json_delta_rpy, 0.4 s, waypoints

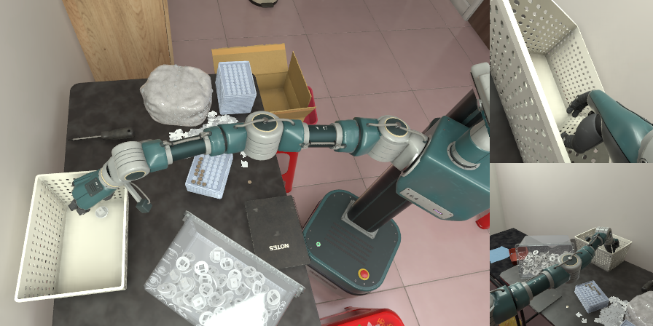R 620 -711 88, -7 -33 -94, 94 -34 5, 38, tips 15 20 124, 23 74 125, 6 74 125, -10 40 66, -21 39 59. Camera 731 -259 949, -45 -21 -87, -56 82 10

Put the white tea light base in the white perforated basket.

{"arm": {"position": {"x": -14.6, "y": 23.9, "z": 91.0}, "rotation": {"roll": 8.5, "pitch": -12.8, "yaw": -20.7}, "thumb": {"thumb_x": -0.1, "thumb_y": 0.1, "thumb_z": 0.0}, "index": {"index_x": 0.3, "index_y": 0.8, "index_z": 0.1}, "middle": {"middle_x": -0.2, "middle_y": 0.2, "middle_z": 0.2}, "ring": {"ring_x": 0.0, "ring_y": 0.1, "ring_z": 0.1}, "little": {"little_x": 0.4, "little_y": -0.3, "little_z": 0.1}}}
